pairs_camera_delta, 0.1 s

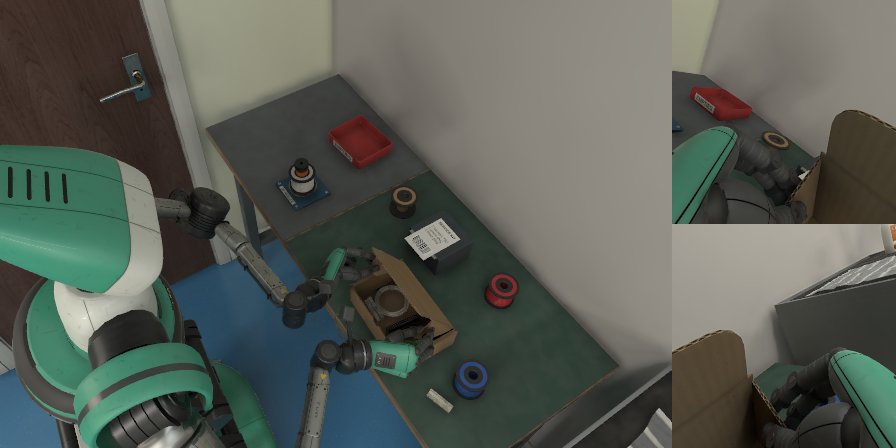R 181 228 1199, 61 -27 74, 78 33 -53, 0, tips 20 41 123, 26 60 127, 5 51 125, -10 43 56, -22 42 51. L 82 93 1296, 88 9 47, 11 91 -39, 0, tips 20 -40 124, 26 -57 127, 8 -51 125, -10 -43 56, -22 -42 51. Base. Camera 1235, 1 -59 -81

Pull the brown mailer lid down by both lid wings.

R: position x=-18 y=+15 z=+13 rotation rx=-0.5 ry=-0.3 rz=-0.4 thumb thumb_x=-3 thumb_y=+15 thumb_z=-7 index index_x=-5 index_y=-17 index_z=-6 middle middle_x=+0 middle_y=-7 middle_z=-4 ring ring_x=+0 ring_y=+0 ring_z=-1 little little_x=+1 little_y=-1 little_z=+1 | L: position x=-12 y=+15 z=+11 rotation rx=+0.5 ry=+1.5 rz=+2.0 thumb thumb_x=-1 thumb_y=-20 thumb_z=-8 index index_x=-5 index_y=+16 index_z=-5 middle middle_x=-2 middle_y=+9 middle_z=-5 ring ring_x=+0 ring_y=+0 ring_z=-1 little little_x=+0 little_y=+0 little_z=+0 | base forward=+0 left=+0 turn_left=+0.0
